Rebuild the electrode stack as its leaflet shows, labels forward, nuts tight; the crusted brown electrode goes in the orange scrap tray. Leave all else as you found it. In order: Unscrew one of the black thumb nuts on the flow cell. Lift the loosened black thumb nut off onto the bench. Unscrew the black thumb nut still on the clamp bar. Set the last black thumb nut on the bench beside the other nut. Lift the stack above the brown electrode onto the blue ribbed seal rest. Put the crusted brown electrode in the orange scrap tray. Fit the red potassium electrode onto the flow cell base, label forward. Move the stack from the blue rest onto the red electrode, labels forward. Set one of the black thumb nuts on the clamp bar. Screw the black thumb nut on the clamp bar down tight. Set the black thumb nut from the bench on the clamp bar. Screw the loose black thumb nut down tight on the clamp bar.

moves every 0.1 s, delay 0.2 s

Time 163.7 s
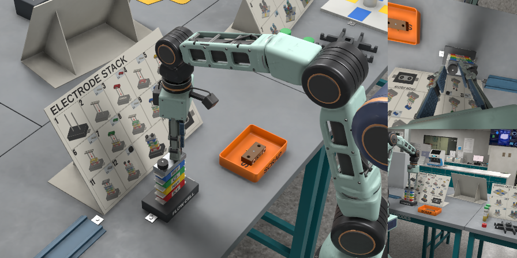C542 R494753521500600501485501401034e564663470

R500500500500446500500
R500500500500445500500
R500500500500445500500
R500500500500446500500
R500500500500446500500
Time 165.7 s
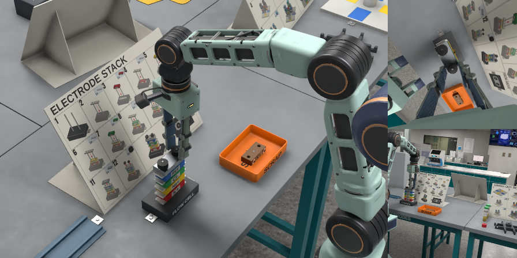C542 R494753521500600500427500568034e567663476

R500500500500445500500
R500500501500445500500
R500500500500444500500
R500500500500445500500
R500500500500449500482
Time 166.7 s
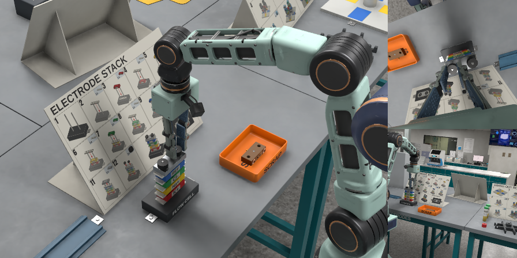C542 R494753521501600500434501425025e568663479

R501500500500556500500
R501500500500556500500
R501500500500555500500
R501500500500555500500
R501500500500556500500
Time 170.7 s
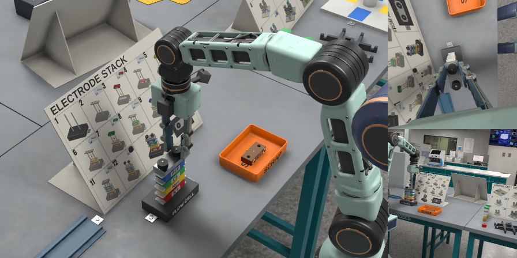C542 R494753522500600501588500452034e564663472

R500500500500445500500
R500500500500445500500
R500500500500446500500
R500500500500446500500
R500500500500445500500
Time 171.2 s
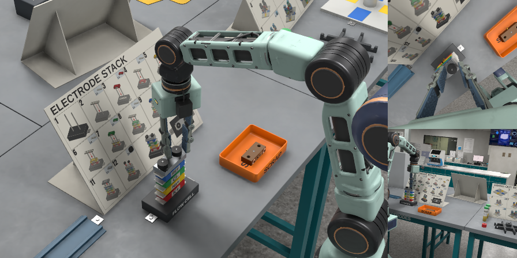C542 R494753521500600501586500551034e565663473

R500500500500446500500
R500500500500446500500
R500500500500445500500
R500500500500446500500
R500500500500446500500
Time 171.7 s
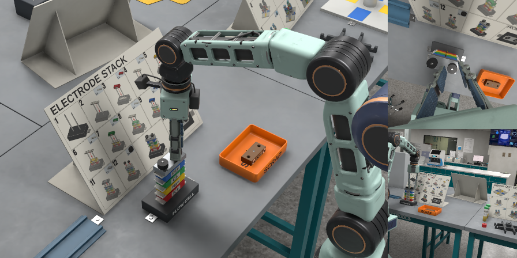C542 R494753522500600500500500600034e566663475

R500500500501446500500
R500500500501445500500
R500500500500446500500
R500500500500446500500
R500500500500445500500
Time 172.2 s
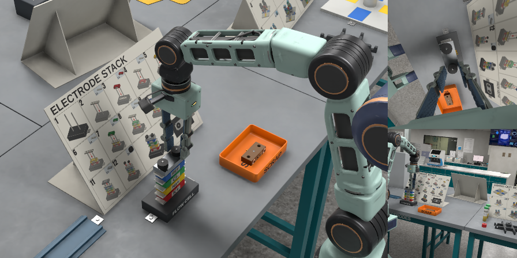C542 R494753521500600501414500552034e567663476

R500500500500445500500
R500500501500446500500
R500500500500446500500
R500500499500449500482
R500500500500466500500
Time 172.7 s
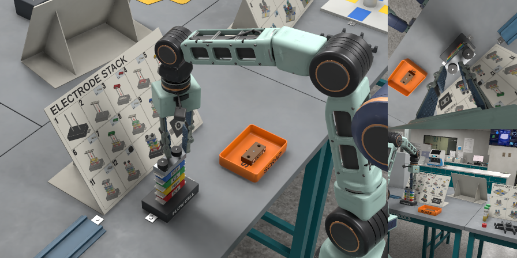C542 R494753522500600500412500453034e568663478

R500500500500489500500
R500500500500519500500
R500500501500543500500
R500500501500554500500
R500500501500556500500
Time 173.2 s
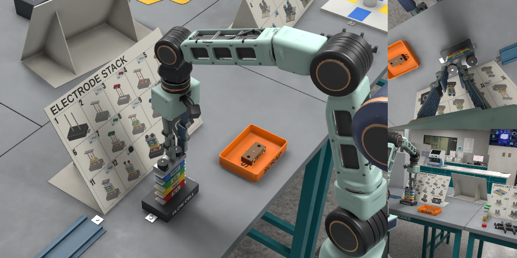C542 R494753521500600500422500438025e568663478

R500500501500555500500
R501500501500556500500
R501500501500554500500
R501500501500554499500
R501500501500555499500
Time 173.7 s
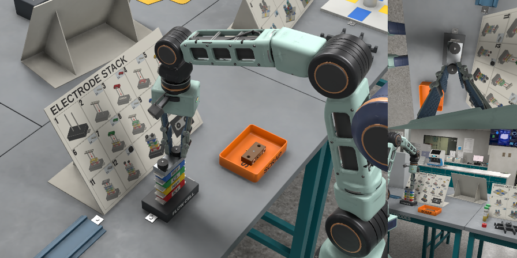C542 R494753521500600500407500537024e567663477

R501500501500556500500
R501500500500555500500
R501500500500555499500
R501500500500555499500
R501500500500555500500
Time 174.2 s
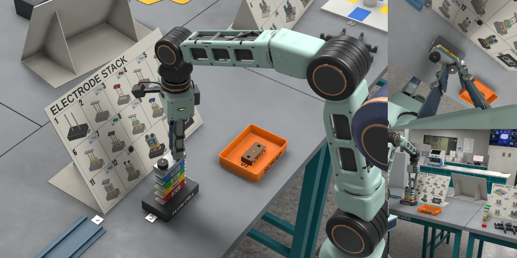C542 R494753521500600500484500599024e566663475

R501500500500555500500
R501500500500555500500
R501500500500555500500
R501500500500555500500
R501500500500556500500
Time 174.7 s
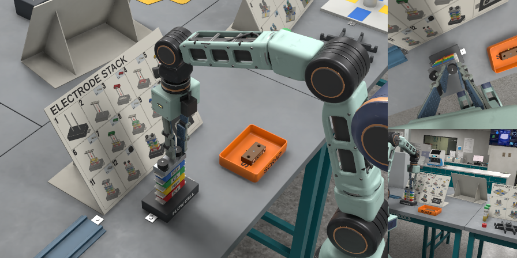C542 R494753521500600501583500555024e565663474

R501500500499556500500
R501500500499555500500
R501500500500555500500
R501500500500554500500
R501500500500556500500
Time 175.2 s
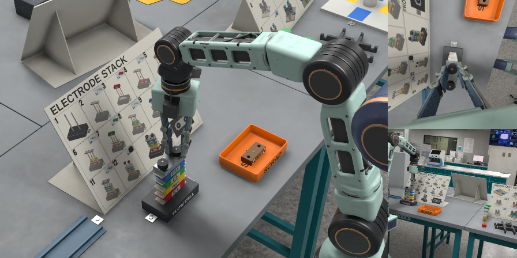C542 R494753521500600500594500465024e565663473

R501500500500556500500
R501500500500555500500
R501500500500555500500
R501500500500551500500
R501500500500532500500
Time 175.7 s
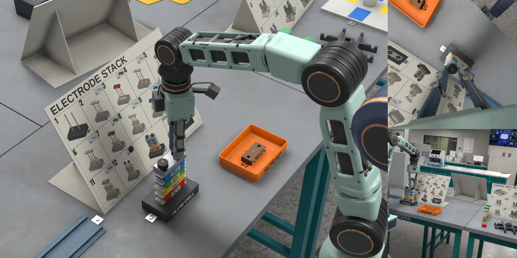C542 R494753521500600501516501401024e564663471

hold
hold
hold
R500500500500498499510
R500500500500492499500
R500500500500474500500
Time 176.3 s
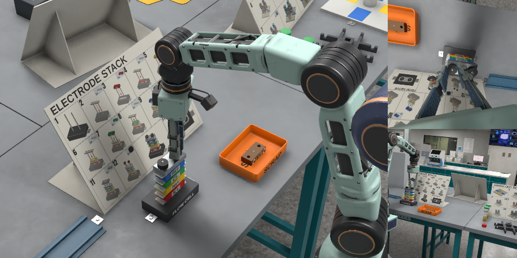C542 R494753521500600501477501403024e564663470

R500500500500455500500
R500499500500447500500
R500500500500444500500
R500500500500445500500
R500500500500445500500
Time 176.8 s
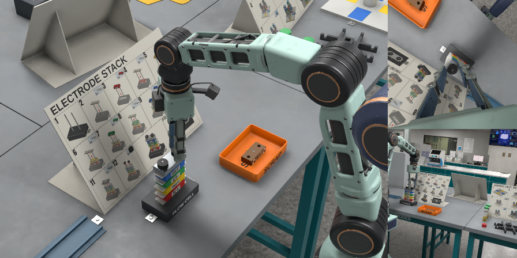C542 R494753521501600501535500406034e564663471

R499500500500445500500
R500500500500445500500
R500500500500445500500
R500500500500445500500
R500500500500445500500
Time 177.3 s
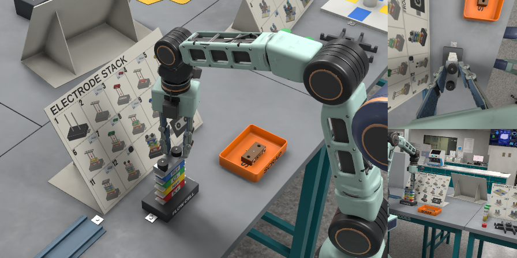C542 R494753521500600501599500483034e565663473

R500500500500445500500
R500500500500445500500
R500500500500445499500
R500500500500444499500
R500500500500445500500
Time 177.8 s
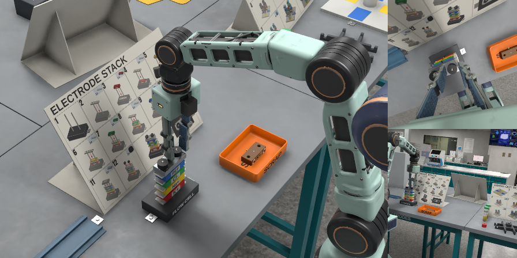C542 R494753521500600501564500576034e566663474

R500500500500445500500
R500500500500448500482
R500500500500467500500
R500500500500489500500
R500500500500517500500
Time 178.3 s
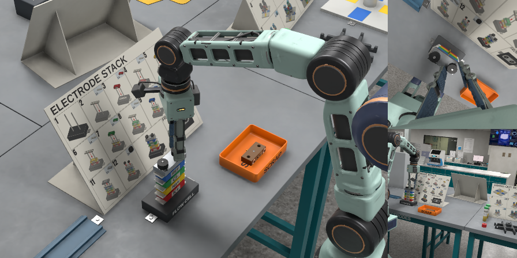C542 R494753521500600501468500595034e566663476

R500500500500539500500
R500500500500549500500
R500500500500551500500
R500500500500551500500
R500500500500551500500
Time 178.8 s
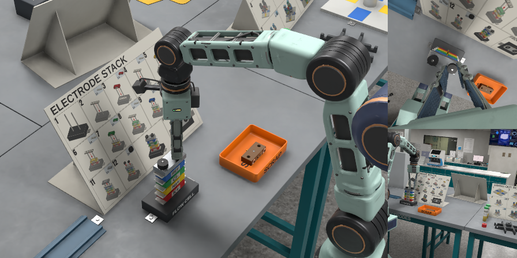C542 R494753521500600500504500600025e566663475

R500500500500551500500
R500500500500551500500
R500500500500550500500
R500500501500551500500
R500500501500551500500
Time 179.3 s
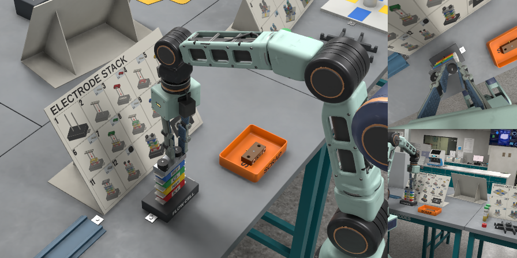C542 R494753521500600500584499554025e565663474

R501500501500551500500
R501500501500551500500
R501500500500551500500
R501500499500548500500
R500500499500545500500
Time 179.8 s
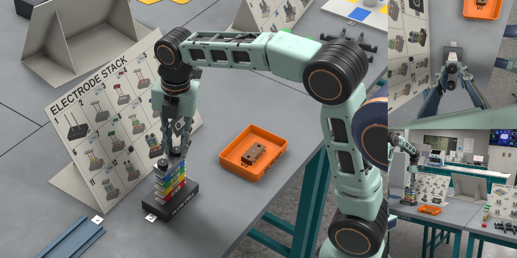C542 R494753522500600500592500462025e564663472

R500500500500540500500
R500500500500533500500
R501500500500519500500
R501500500500507500500
hold
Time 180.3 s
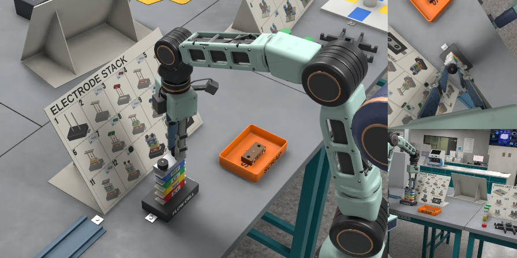C542 R494753521500600501540501409025e564663471

hold
R500500500500522500500
R500500500500545500500
R500500500499555500500
R500500500499552500500
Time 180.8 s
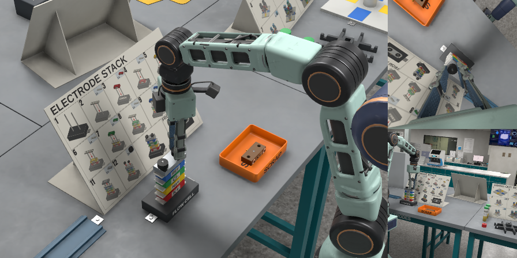C542 R494753521500600501523501403025e564663471

R500500500500533500500
R500500500
hold
hold
R500499500500500500517
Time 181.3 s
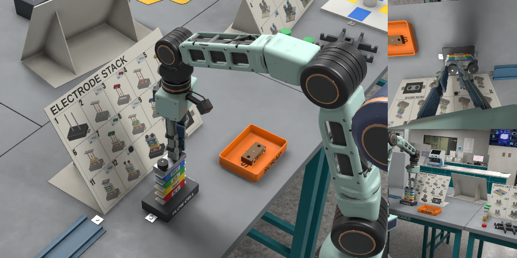C542 R494753521500600500457500410025e563663470

R500497500500498500500
R500490500
R500484500500498500500
R500482499500491500500
R501484497500481500540
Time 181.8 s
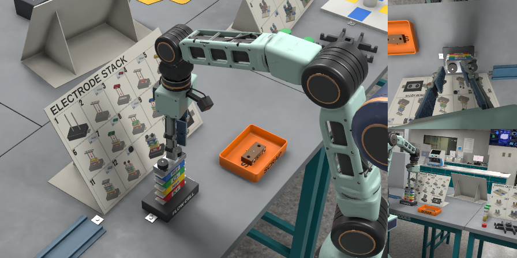C542 R494750521500600501458501409042e564663470

R502486495500470500540
R504488493500462499540
R504491493500457500540
R504493493500455500540
R504493493500455500540
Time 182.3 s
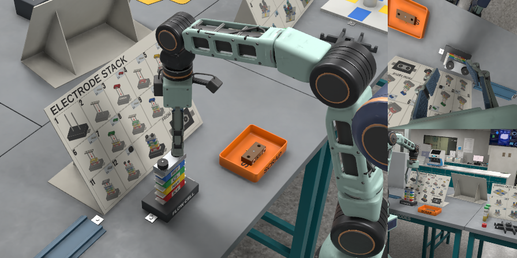C542 R495743519500600501508501400080e567662469

R503492493500455500537
R504493493500456499500
R504493493500455499500
R504493493500455500500
R504493493500456500500
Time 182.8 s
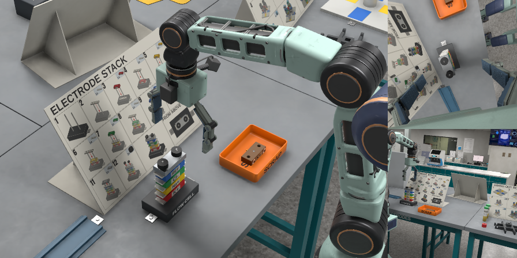C542 R497739515501600501581500441138e571661468

R504493493500456500500
R503493493500455500500
R504493493500456499500
R503493493500456499500
R503493494499458500500
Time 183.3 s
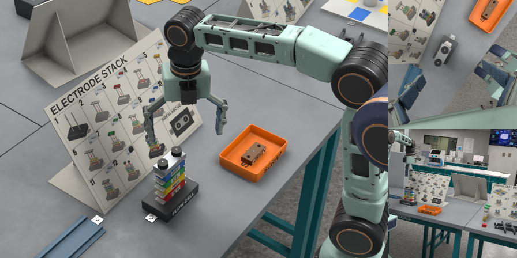C542 R499735511500600501598500522138e575660466

R503494494499463500500
R502495495500473500500
R501497497500483500500
R501499499500492500500
hold
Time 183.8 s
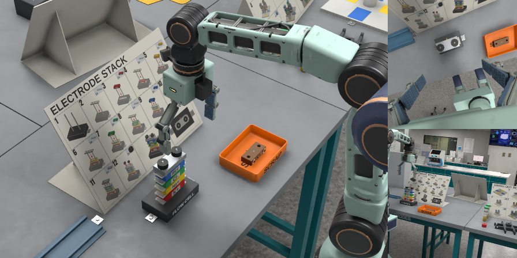C542 R500731508500600500563500577138e577659465

hold
hold
hold
hold
hold
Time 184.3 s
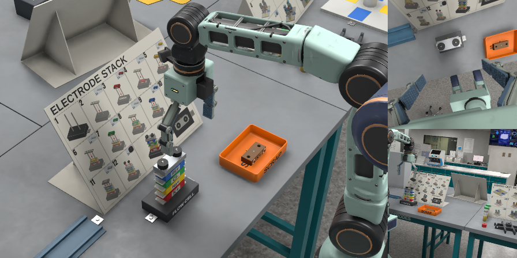C542 R501731508500600500560500580138e578659465

hold
hold
hold
hold
hold
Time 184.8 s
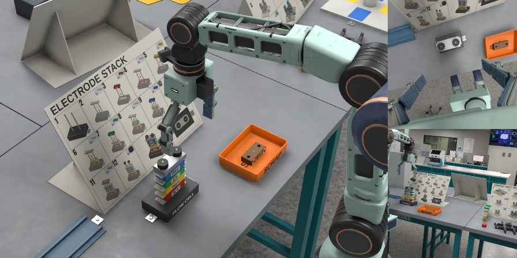C542 R501731508500600500560500580138e578659465

done
